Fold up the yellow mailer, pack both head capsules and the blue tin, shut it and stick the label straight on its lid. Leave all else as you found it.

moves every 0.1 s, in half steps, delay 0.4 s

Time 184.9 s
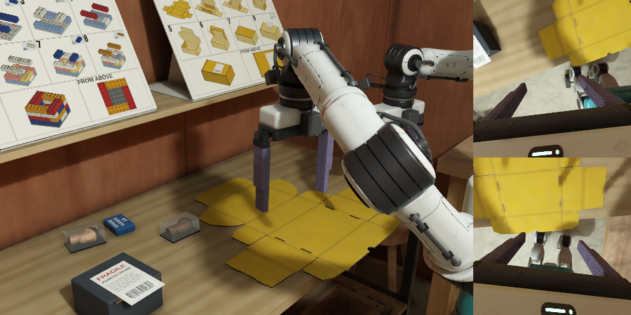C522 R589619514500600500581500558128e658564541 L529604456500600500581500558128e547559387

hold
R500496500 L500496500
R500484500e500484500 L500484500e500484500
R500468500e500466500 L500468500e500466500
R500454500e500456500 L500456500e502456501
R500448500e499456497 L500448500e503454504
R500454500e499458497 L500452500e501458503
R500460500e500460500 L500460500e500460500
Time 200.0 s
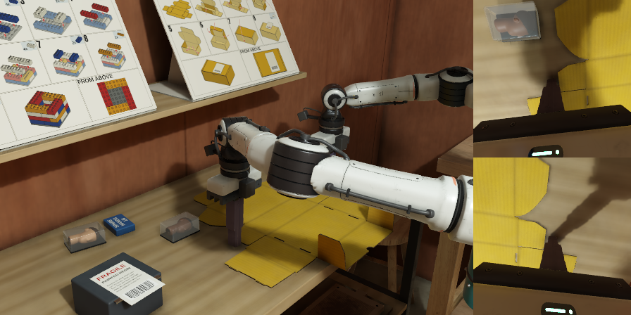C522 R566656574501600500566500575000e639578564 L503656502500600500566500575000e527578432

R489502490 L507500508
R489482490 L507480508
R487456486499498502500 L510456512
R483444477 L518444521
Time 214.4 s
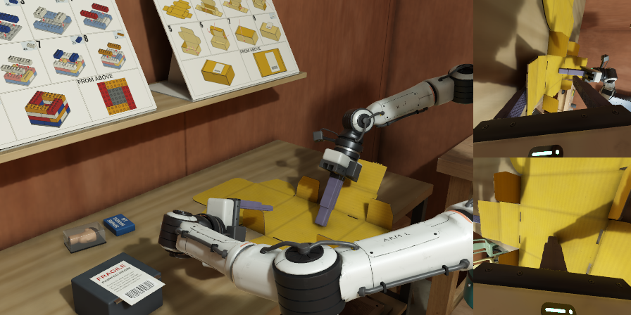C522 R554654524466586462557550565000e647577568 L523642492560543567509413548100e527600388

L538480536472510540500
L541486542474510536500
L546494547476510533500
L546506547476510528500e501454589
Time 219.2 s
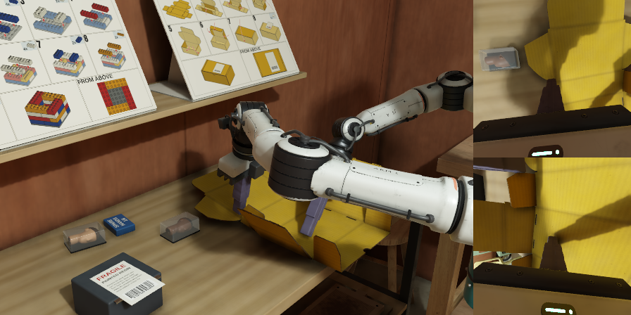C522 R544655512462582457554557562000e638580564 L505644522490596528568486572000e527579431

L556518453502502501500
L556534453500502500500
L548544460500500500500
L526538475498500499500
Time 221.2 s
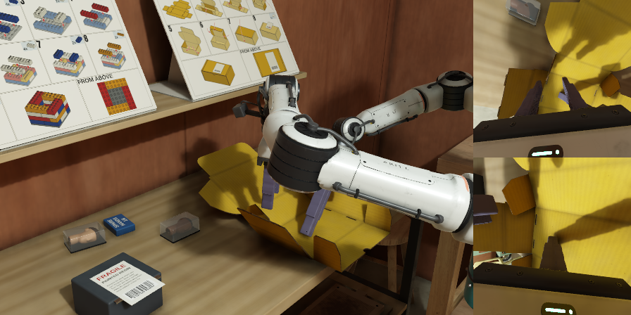C522 R544655512462582458554557562000e638580564 L524630507497598520521481596050e526569419

L558512442498430483540e504490454
L551516446497432485538
L540524453498440486500
L518540474498462490500
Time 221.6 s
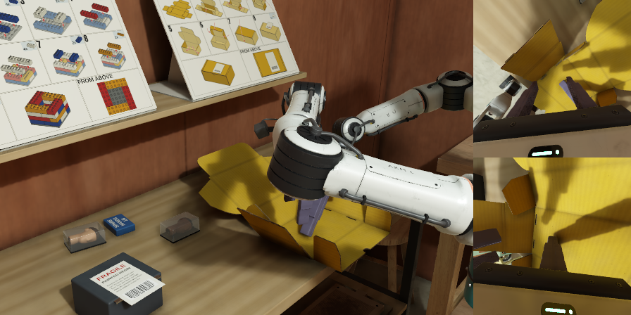C522 R544655512462582458554557562000e638580564 L539632494500598518461483591090e526567408

L501552494
L495536502
L496512503500500500500
hold
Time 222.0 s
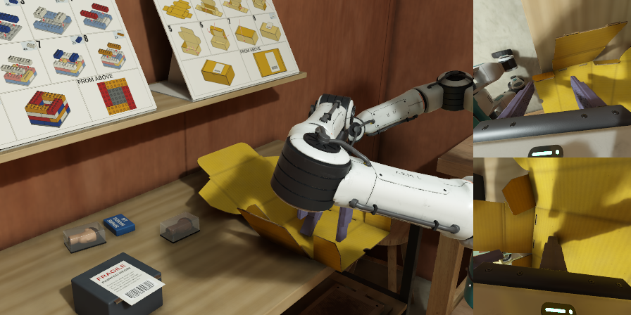C522 R544655512462582458554557562000e638580564 L548637484501598518426489566111e526568400

hold
hold
hold
hold
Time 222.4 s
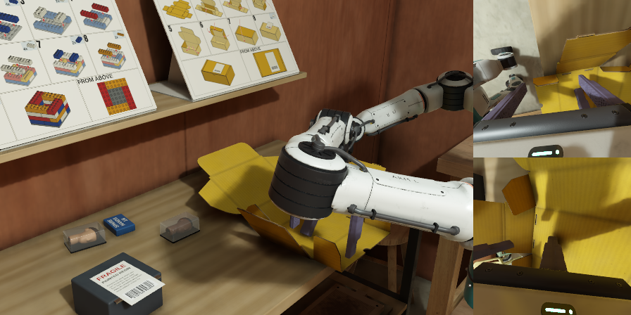C522 R544655512462582458554557562000e638580564 L548641484501598518425489566128e526570401

hold
L495504502
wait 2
L496502500
hold
L495506502
L491524504506500505500
L488540505511500510500
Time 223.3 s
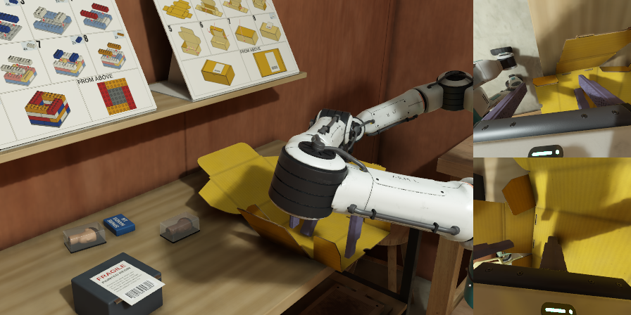C522 R544655512462582458554557562000e638580564 L548641484501598518425489566128e526570400

L485528510
L481508515500500500500e500494509
L480490517494500495500
L480476517491500491500
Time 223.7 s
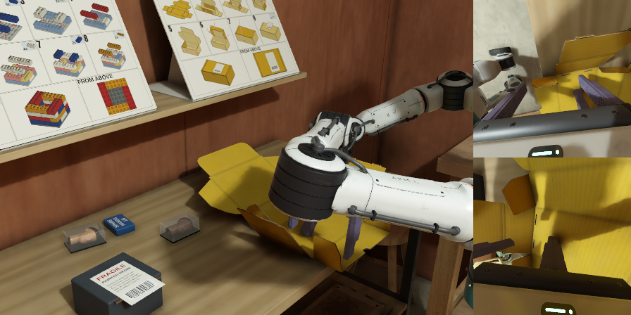C522 R544655512462582458554557562000e638580564 L547643484499598519426486566128e525571400

L472466524495500493500
L465462532500500500500
L456462540509498509500
L451466546515498515500
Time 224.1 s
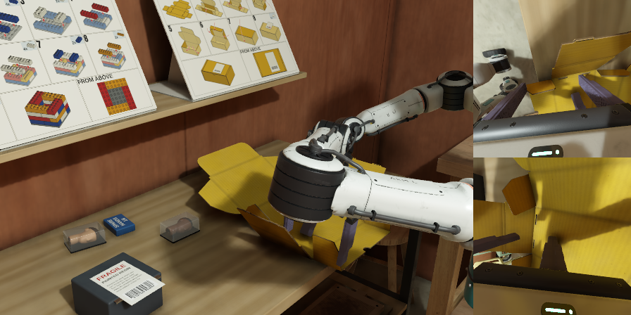C522 R544655512462582458554557562000e638580564 L544646486498598520426485566128e525571401

L445482548512496511500
L444498550504496505500
L448510547503496506500
R506532497500498496500 L453514543506494510500e501500523
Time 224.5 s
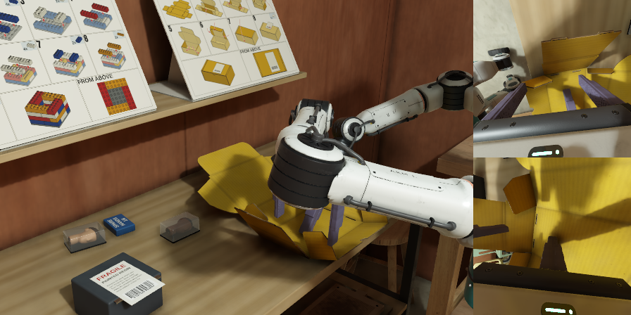C522 R543654512461582458554557561000e638580564 L539637491500598518426488566128e526568405

L454520539506496510500e501500523
L456522540506498510500
L470518527
L478514516505498507500
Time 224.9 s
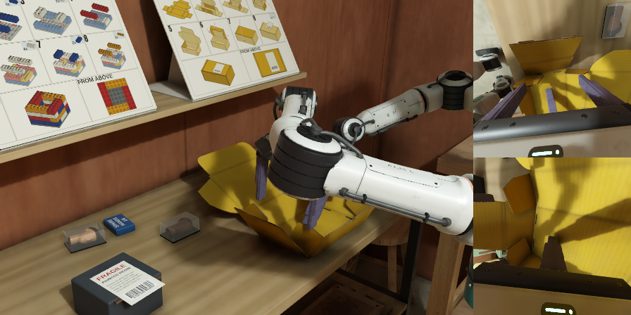C522 R543655512461582458554557561000e638580564 L529634501496597522425483564128e526568412

hold
hold
L486512513505500507500
L482514518503502504500
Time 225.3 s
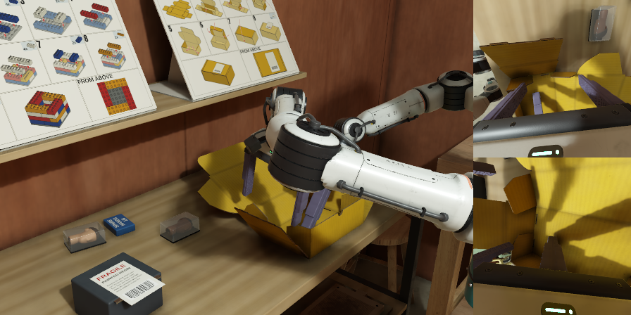C522 R543654512460582458554558561000e638580564 L522635507492597523424479562128e526568417

L479528518489502487500
L487542511474500473500
L497532505475500474500
L503522499485500481500
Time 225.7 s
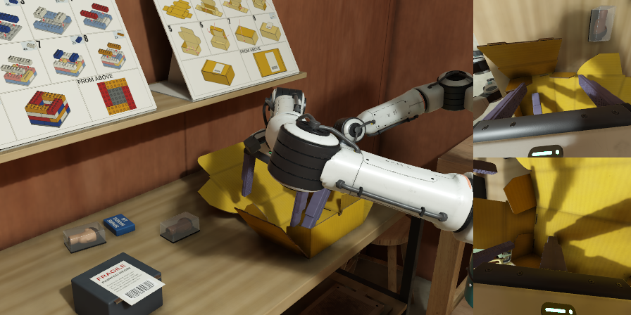C522 R543654512460582458554558561000e638580564 L522635508492597523425479562128e526568417

L514508487
L523496478
L530494473503502504500
L531500471503502504500e493486458
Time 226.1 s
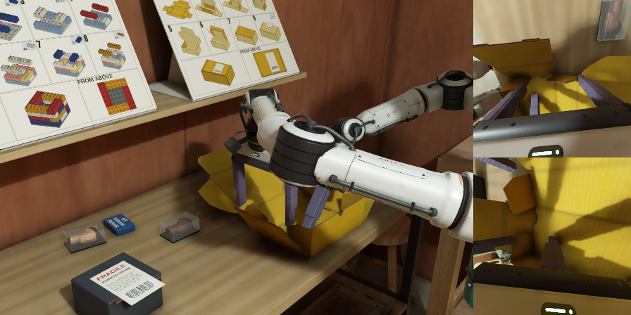C522 R543655512461582458554558561000e638580564 L520641510510599507424503565128e528573432

L532508469501502503500
L530514473500504500478
L516522486501504498500
L501526498503504499460
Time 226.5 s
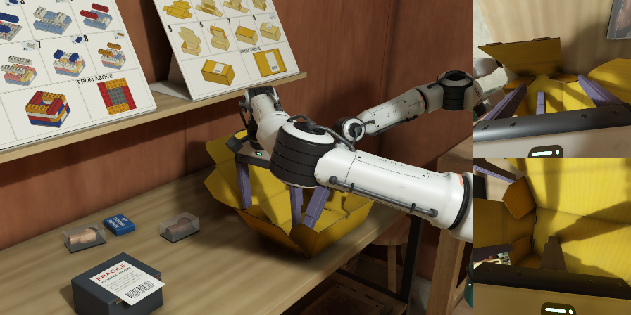C522 R543655512461582458554558561000e638580564 L524638506511599507424504565127e527571427

L493530505505504503460
L490532506510502507460
L495532502511500508460
L496530498512500507460
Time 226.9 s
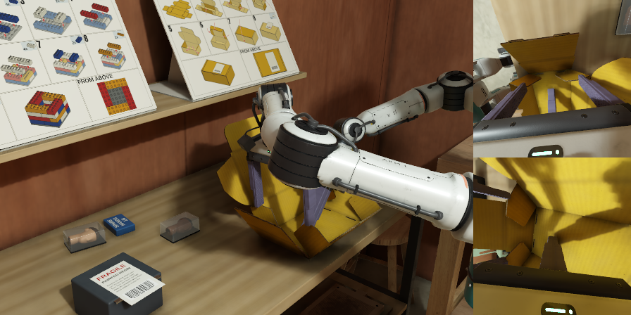C522 R543655512460582458554558561000e638580564 L530636502512599508425504567128e526569422

L499530497509502505466
L499526497506502501500
hold
hold
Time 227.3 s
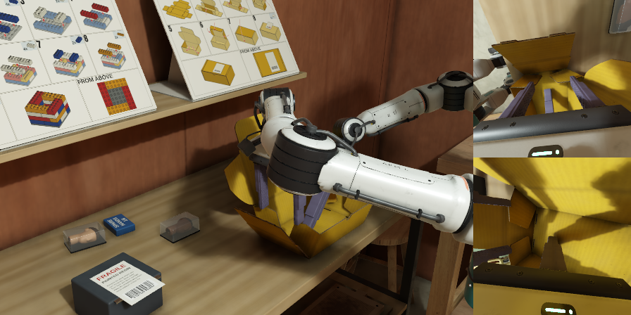C522 R543655512460582458554558561000e638580564 L528637504507598516426495567080e526570418

hold
R513478509501500494500 L499524497499500502490
R525430525501502494500e527452509 L500528496503498504500
R537404546501504498500e553440519 L500524496501498503500
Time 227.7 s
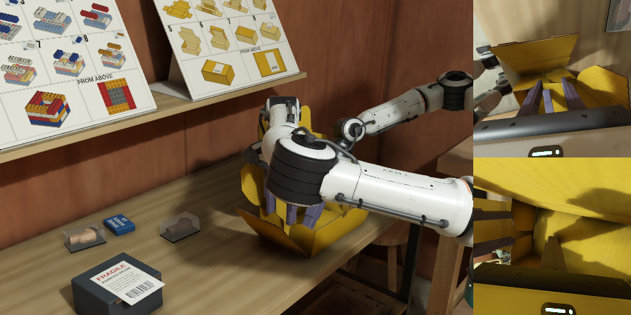C522 R543654512460582458554558561000e638580564 L528639504505597523427488567046e525572413

R549416562502504496500
R563432574
R573442581503500495500
R582452588503498495500
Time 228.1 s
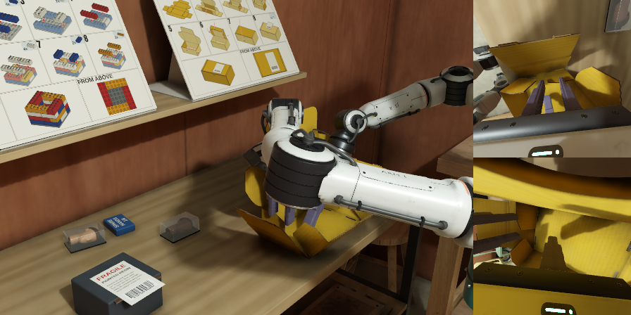C522 R546647515462583459556556561000e641576565 L529639503503597525427485567036e525572412

R587460593503498495500e588490517 L496522498
R589474597505500496500e587494512
R588486594e581506509
R589500597498498499500e587524507
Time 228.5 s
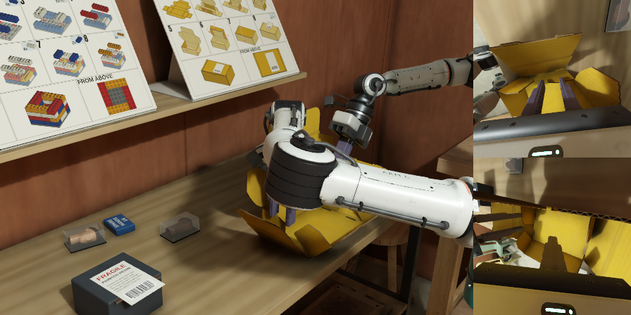C522 R562629533463584462558554561000e663568572 L529640503502597525427484567036e525572411

R589512597495498502540e584532503
R570538577494500503540e567538501
R546564554494500503540e545538501
R524580531496500503540e524532501
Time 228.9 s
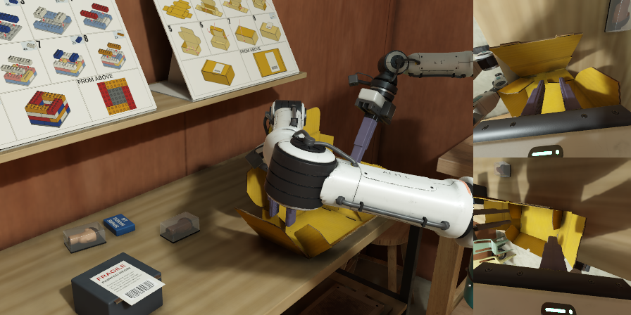C522 R582623553464586463559552562000e683569574 L529640503502597526427484567036e525572411

R510578515497500501529
R503550506
R498518504500500500500
hold
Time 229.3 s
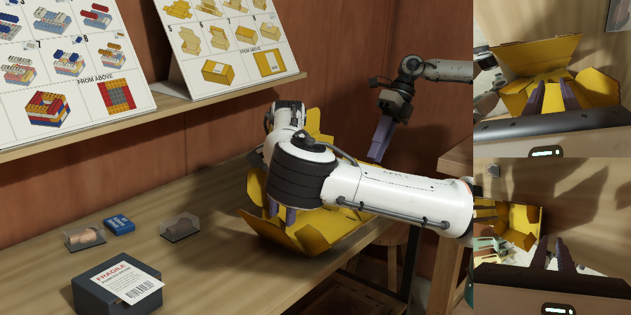C522 R595631567461583459557556560031e693576575 L529640503502597525427484567036e525572411

hold
hold
hold
R496504503
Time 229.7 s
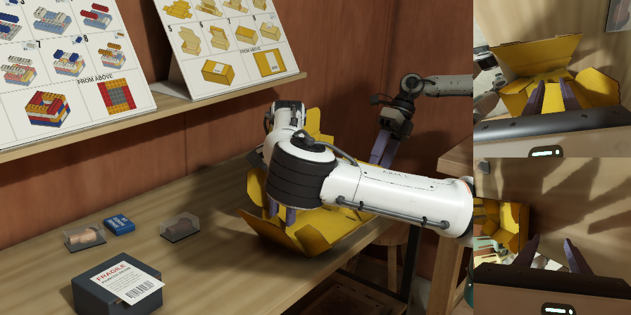C522 R597641569461582458556558560060e694580575 L529640503502597525427484567036e525572411

R495504502
hold
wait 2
R536498462506500501460
R571496424512500502460 L496520498
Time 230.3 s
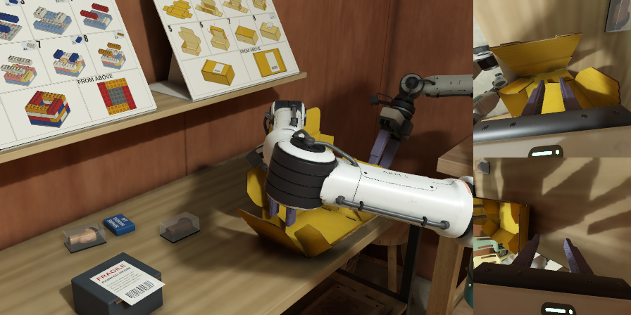C522 R597641569461582458556557560060e694580575 L529640503502597525427484567036e525572411

R571494413514500503460 L499516497489502492500
R547498411512500502500 L499514497482502484500
R509506396508500502460 L499512497477502479500
R478510382508500502465e477482508 L499512497477502479500
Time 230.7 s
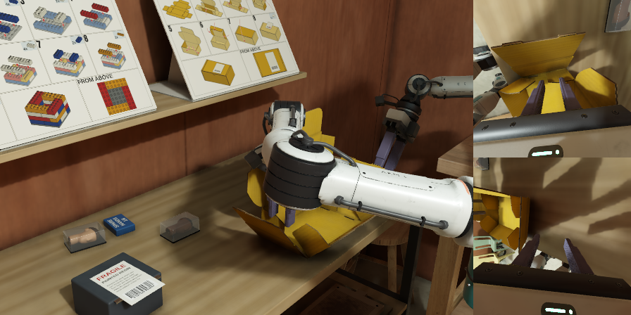C522 R602641564460583461556556562060e699580574 L529640503502597525427484567036e525572411

R459512384506500501500 L499514497483500484500
R448512392505500503500
R439514396
R433516399501500503500
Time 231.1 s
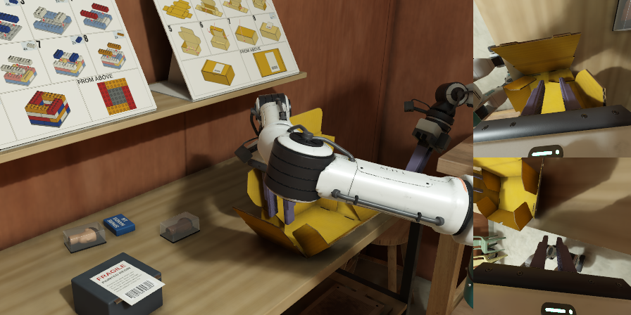C522 R608642538457586471555550567020e711580570 L529639503515598512428503569036e525573420

R429518404501500503500e357472506
R422516407e348474488
R416514415501500503500
R412512422
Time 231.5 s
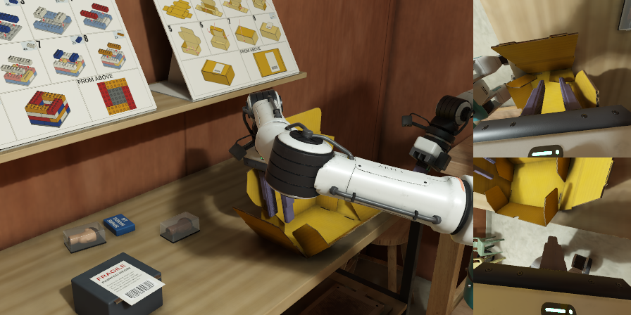C522 R598644517456586473554549568000e694575574 L529639503517598511428505569036e526573422

R419508439
R431504459
R451502490
R466500514
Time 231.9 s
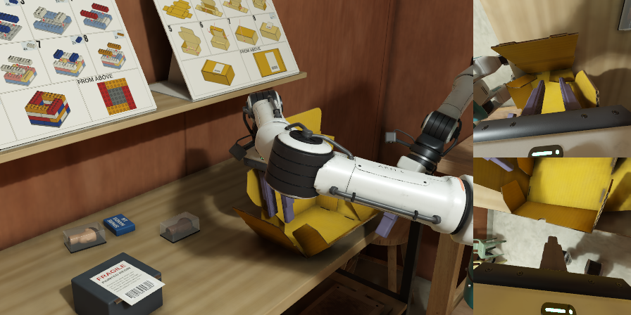C522 R582647497455586474553548569000e661570572 L529639503517598511428505569036e526573422

R472490524e507494504
R474482523e508488502
R476482524e506492501
R474484525e505496503
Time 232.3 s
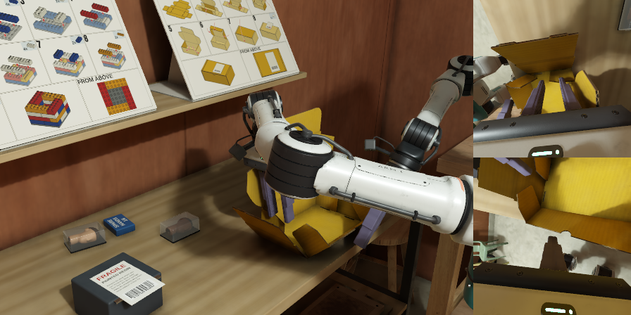C522 R569648490455586474553549569000e644571565 L529639503517598511428505569036e526573422

R474488525e502500501
R476492524e502502501
R479496518e500500500
R483500516
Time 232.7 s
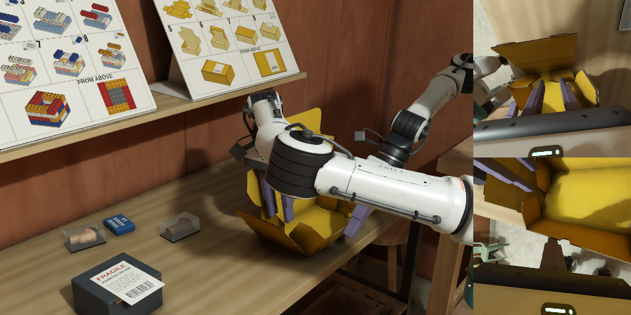C522 R564644495455585474553549569000e645570566 L529639503517598511428505569036e526573422

R488502510
hold
hold
hold
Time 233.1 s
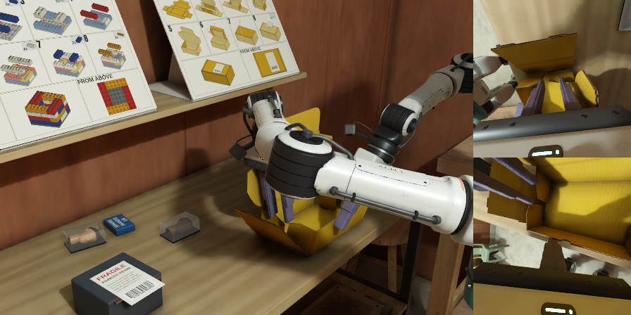C522 R559643500455585474553549569000e645570566 L528639503517598511427505569036e526573422

L500518496493500496511
L500516496492500494521
L504516493490498493500
L508516489490498493531e502500510
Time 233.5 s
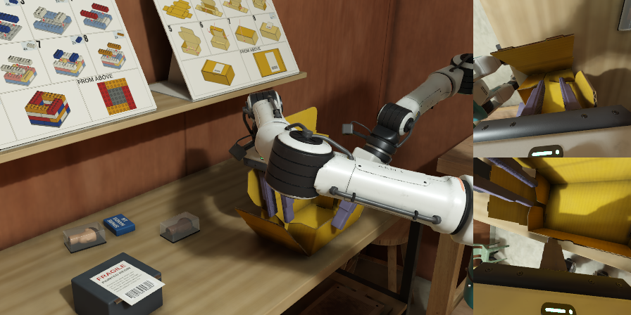C522 R559643500455585474553549569000e645570566 L528639503517598511427505569036e526573422

L509516487490498493500
L508518489490498493500
L509518487
L513518484493500496491
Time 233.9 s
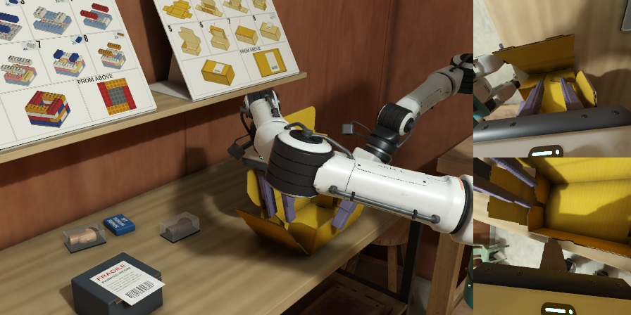C522 R559643500455585474553549569000e645570566 L529638503520598509427509568052e526573423

L510518485497500501500
L508522489502500505500
L504522493503500506500
L502522496503502506500
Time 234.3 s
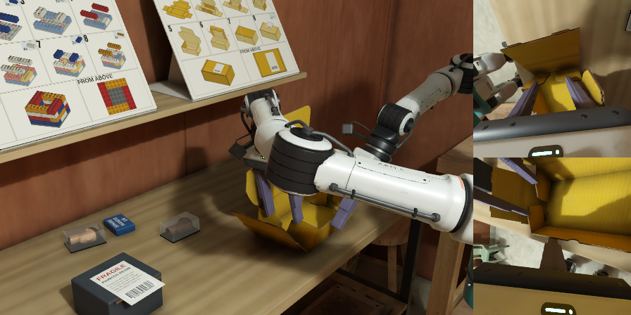C522 R559643500455585474553549569000e645570566 L530638502521597508426510567068e526572423

L502522496502502505500
hold
hold
hold
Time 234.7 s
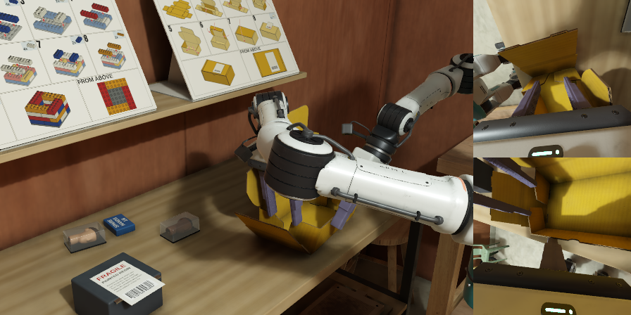C522 R559643500455585474553549569000e645570566 L530638501515598513426503567058e525571418

L505524496501500503488
L504526497503498506483
L503528499503496508500
L503530499503496508500
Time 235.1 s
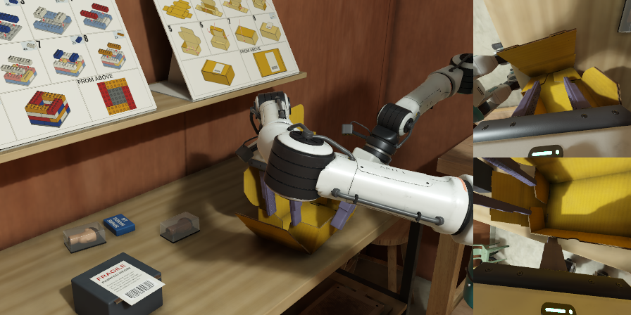C522 R559643500455585474553549569000e645570566 L530638502514598514426501567058e525571417

L505530498502498505500
hold
hold
hold
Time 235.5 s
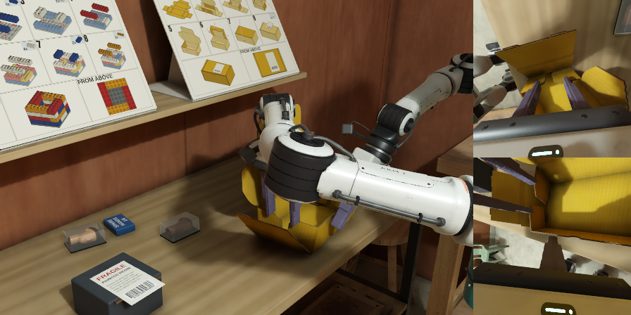C522 R559643500455585474553549569000e645570566 L530639502509598518424495565045e525571416

R538498536500488500500
R575496573498476499500
R586494590498478499500 L505522496
R580496592499484497500
R577496595497492496500
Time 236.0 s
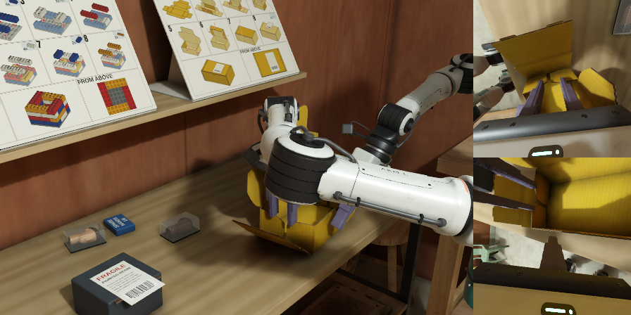C522 R559643500455585474553549569000e645570566 L529639503507598520424493565040e525571414

R576494596497498494500e605514507
R575494598e596510498
R571496601498500495540e585512493
R565498609494500495540
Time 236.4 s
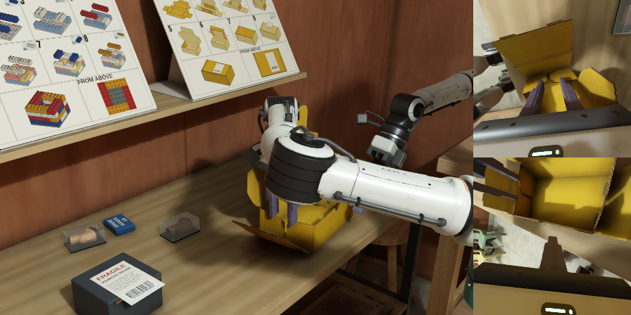C522 R576641518459585467542549576000e669576575 L530639503507598520424492565040e525571414

R554498616492498494540
R533500621489498494540
R506500618489500494533 L503522495496500498500
R467502598489500494500
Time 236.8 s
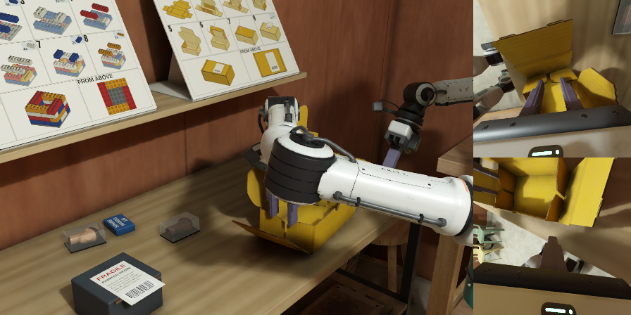C522 R592640540462586465543550575000e692579575 L530639503507598520424492565040e525571414

R433506576489500494500e394494512
R426508558494500495500e391496506
R435504547497500496500e408520499
R462504525e444526500
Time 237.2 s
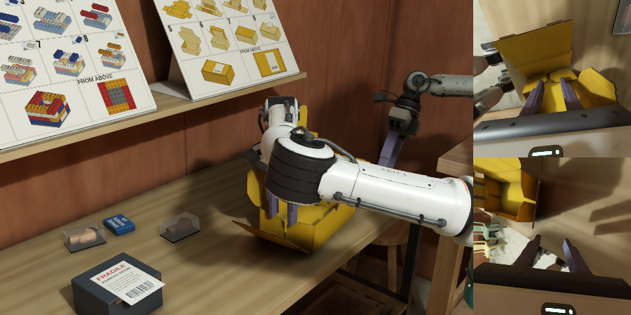C522 R599639569465583457545555571060e691583576 L530639503507598520424492565040e525572414

R485506508e483508498
Le501506503
R496500500500502500500
R497500501
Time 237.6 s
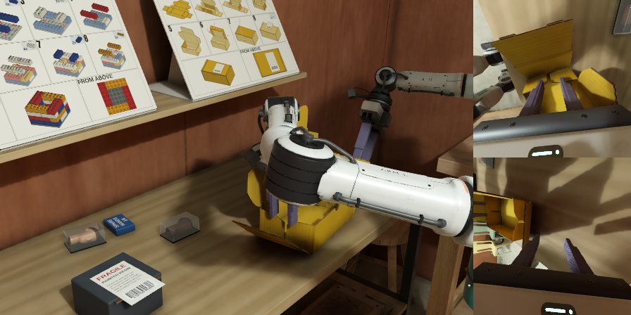C522 R585640580468582452545558568060e672585576 L530639503507598520424492564040e525571414

R494500495
R472488463
R448476427
R438472411
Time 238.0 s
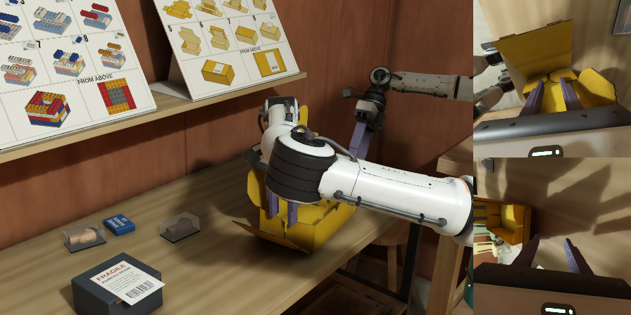C522 R584640580468582453546558568060e672585576 L530639503507598520424492564040e525571414

R438474411500502500500
R442484417
R445498424
R448510427e455494490
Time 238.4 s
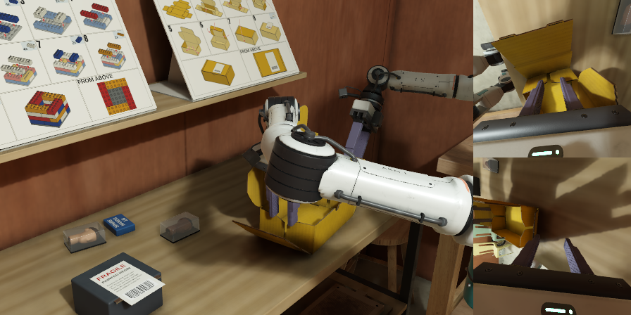C522 R579637572467582453546557568060e670584576 L530639503507598520424492564040e525571414

R451518434502500496500
R467530456523498483500
R483544480544498469500
R492548494554500461500
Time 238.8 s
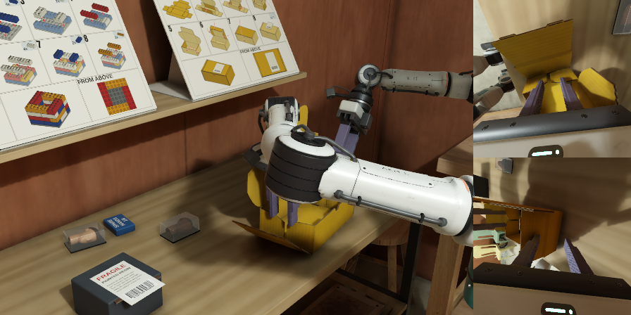C522 R566634553467582453547557567060e662582574 L530639503507598520424492564040e525571414

R496552498557500460480
R503544508546500468500
R510532516532500478460
R513526523523500483460e472490472
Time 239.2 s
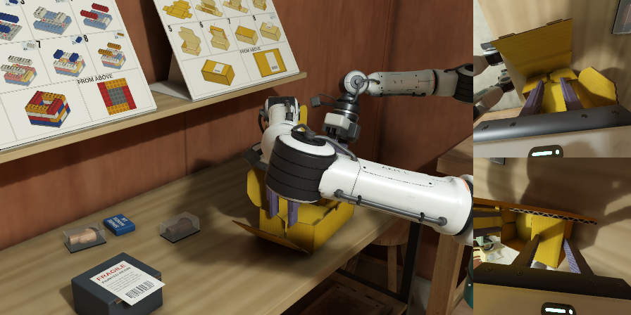C522 R559639543478592468552539576060e649576569 L530639503507598520424492564040e525571414

R513518523518500487460
R505510512510500494490
R499510502504500497490
R501506503495500502490
